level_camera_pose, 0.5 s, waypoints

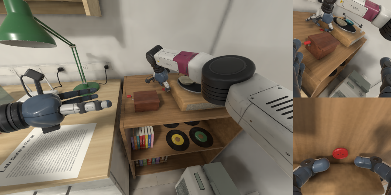R 114 356 560, 31 93 22, -43 -7 90, 37, tips 0 -29 129, 23 100 131, 0 26 130, -23 100 131. L -147 194 237, 80 19 58, 60 -38 -70, 126, tips 0 76 145, 23 -74 147, 0 -74 147, -23 -74 147. Camera 371, 0 62 79, 100 0 0
R528589390531593522457493590037t500500500i500500500m500500500r500500500 L463548309580519558560462430126t500500500i500500500m500500500r500500500

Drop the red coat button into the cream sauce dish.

R529593390531593521456494590036t500501500i500503498m500500501r500502498
